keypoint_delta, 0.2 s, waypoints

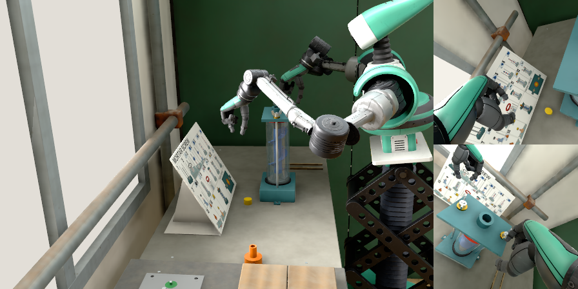R 256 448 1814, 0 100 0, -99 0 14, 26, tips 15 20 124, 13 78 125, 6 43 74, -10 40 66, -21 39 60. L 46 496 1623, 0 100 0, 71 0 -70, 17, tips 15 -24 124, 15 -69 125, 7 -44 74, -10 -40 66, -21 -39 60. Base. Camera 795, -2 32 95, 100 5 0

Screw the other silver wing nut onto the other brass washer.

R493499479496500497506501503t500500499i502492499m500500500r500500500l499500499 L501500499499499501499499501t500500500i500500500m500500500r500500500l500500500 B500500500
